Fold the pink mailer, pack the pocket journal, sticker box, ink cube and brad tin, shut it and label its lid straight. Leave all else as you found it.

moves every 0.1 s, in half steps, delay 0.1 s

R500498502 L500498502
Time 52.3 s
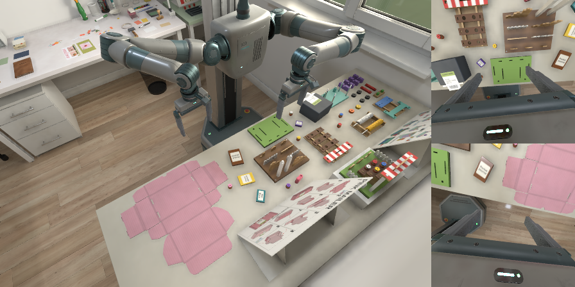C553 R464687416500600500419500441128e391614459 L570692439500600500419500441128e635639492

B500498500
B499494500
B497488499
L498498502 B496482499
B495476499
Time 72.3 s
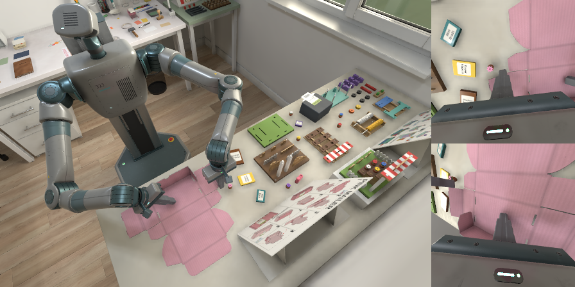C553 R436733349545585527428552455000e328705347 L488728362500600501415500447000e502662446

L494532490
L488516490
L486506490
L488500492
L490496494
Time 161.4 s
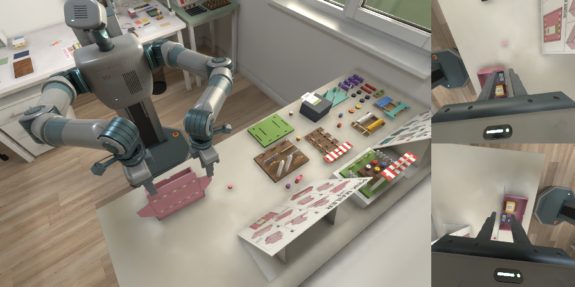C553 R433667334500600500452500588040e357620368 L477685358500600500548500412035e492635441

hold
hold
R498526502 L498520502
R498556500 L498544502
R498582500 L498564502
R498588500 L498568500
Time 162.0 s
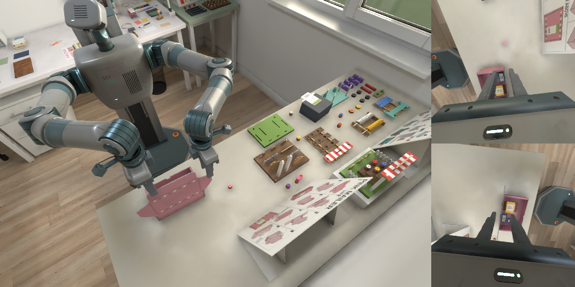C553 R433670334500600500452500588040e357622367 L477687358500600499548499412035e492636441

R498566500 L498550500
R498538502500500500460 L498528502500500500465
hold
hold
hold
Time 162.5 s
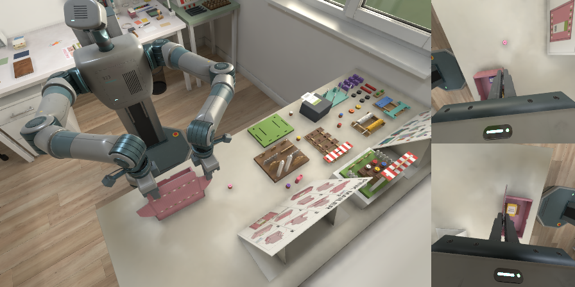C553 R433682334500600500452500588002e354628364 L477697358500600500548500412002e494641441

R496500502496500498500
R496500502486500492500
R496500504474500485500
R494500506467500483500
R494502506469500483500
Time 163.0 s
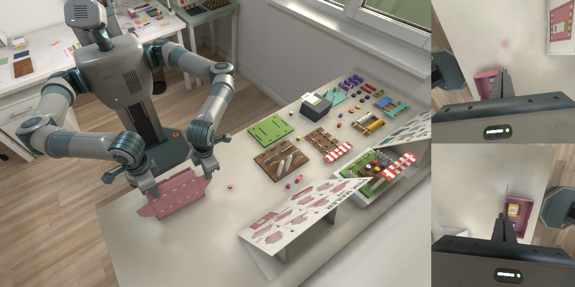C553 R433682334505600492452509587002e347627362 L477697358500600500548500412002e494641441

R496502504474500485500e452490488
R496502504476500487500
R498502504476500487500
R496502504476500487500
R498502504476500487500
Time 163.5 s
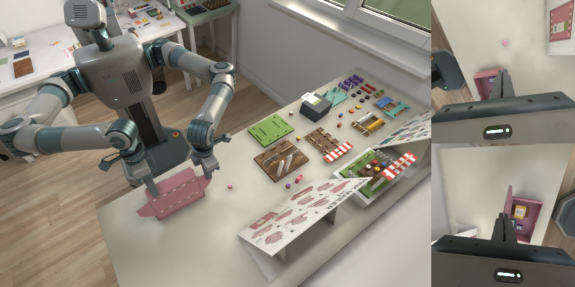C553 R433682335513596476454528584002e339625360 L477697358500600499548499412002e494641441

R498502502478500487500
R498502502478500487500
R498502502476500487500
R496502502476500487500
R498502502476500487500
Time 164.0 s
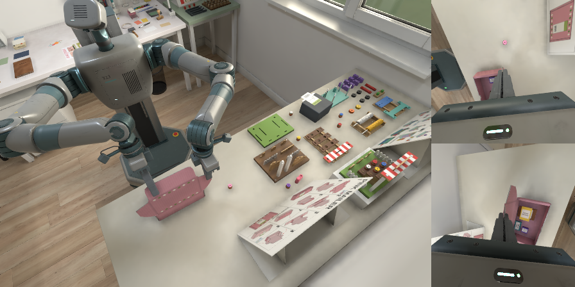C553 R432682335522590461457545579002e333624359 L477697358500600499548499412002e494641441

R498502502476500487500
R498502502476500487500
R498502502476500487500
R498502504478500489500
R498502504478500489500
